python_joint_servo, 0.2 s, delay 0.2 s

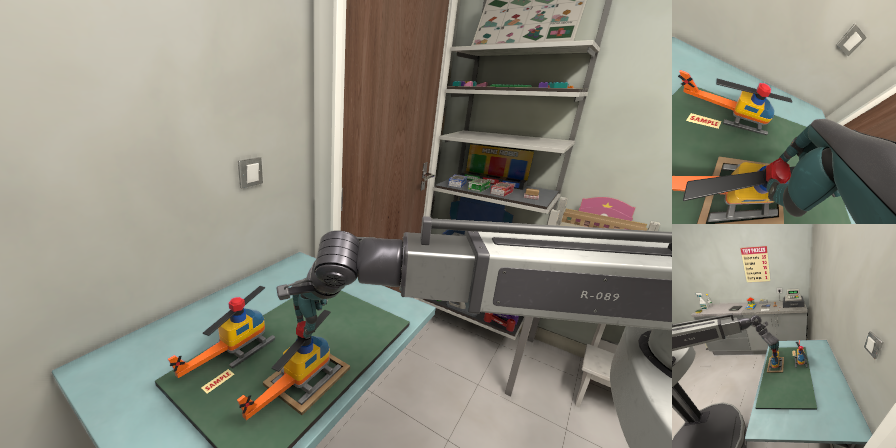R joints -18 89 74 -30 -69 63, 672 126 156, 0 4 -100, 79 -62 -2, 7, tips 17 29 122, 17 69 123, 7 33 70, -8 29 64, -17 31 56. Torso joints 710. Base. Camera 351 610 613, 43 -82 -37, -88 -47 2
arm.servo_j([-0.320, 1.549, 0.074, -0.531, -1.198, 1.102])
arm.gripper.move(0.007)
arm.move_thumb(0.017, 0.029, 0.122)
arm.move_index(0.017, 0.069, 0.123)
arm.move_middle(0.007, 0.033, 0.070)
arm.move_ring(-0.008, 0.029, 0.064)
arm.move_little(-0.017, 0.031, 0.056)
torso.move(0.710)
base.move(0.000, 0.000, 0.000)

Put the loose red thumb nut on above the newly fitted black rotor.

arm.servo_j([-0.368, 1.550, 0.159, -0.611, -1.701, 1.798])
arm.gripper.move(0.000)
arm.move_thumb(0.018, 0.046, 0.115)
arm.move_index(0.018, 0.051, 0.119)
arm.move_ring(-0.008, 0.029, 0.063)
arm.move_little(-0.016, 0.031, 0.058)
